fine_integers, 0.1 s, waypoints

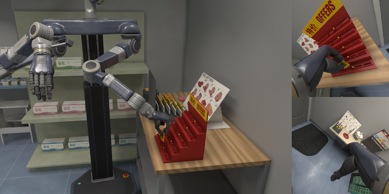R 532 -194 414, 0 0 -100, 100 0 0, 96, tips 15 -12 123, 21 106 124, 4 106 125, -13 107 122, -28 104 102. L 441 302 115, -5 13 -99, 11 -98 -13, 1, tips 15 -39 124, 24 -54 125, 6 -54 125, -10 -43 56, -22 -41 51. Base. Camera 1415 -47 700, -91 24 -35, 25 97 1
53178,-19373,41410,-22201,-22189,12,9600,1492,-1202,12307,2112,10564,12425,394,10632,12533,-1255,10667,12163,-2815,10435,10223,44103,30192,11458,-30027,-1767,592,77,1543,-3870,12393,2393,-5446,12498,648,-5448,12495,-980,-4339,5553,-2184,-4149,5066,0,0,0

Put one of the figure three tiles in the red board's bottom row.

53182,-19336,41437,-22206,-22200,14,9600,1492,-1200,12307,2112,10562,12425,393,10631,12533,-1256,10666,12164,-2815,10434,10224,47191,30212,9182,-30121,1352,43,0,1710,-4884,12076,2303,-5049,12384,600,-4938,12253,-990,-4363,5533,-2149,-4150,5069,-1,39,-10
